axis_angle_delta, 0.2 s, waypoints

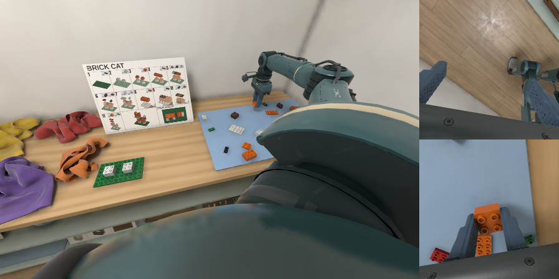R 386 -688 65, -1 -1 -100, 86 -52 0, 31. L 336 469 225, 0 0 -100, 0 -100 0, 110. Base. Head -44 46. Camera 87 -56 467, 50 -48 -72, -69 -72 0

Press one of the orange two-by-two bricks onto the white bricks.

right position: 0.3 1.2 0.8; gripper: 0.0
left position: 0.0 0.0 0.0
base: 0.0 0.0 0.0
head: 0.1 0.0
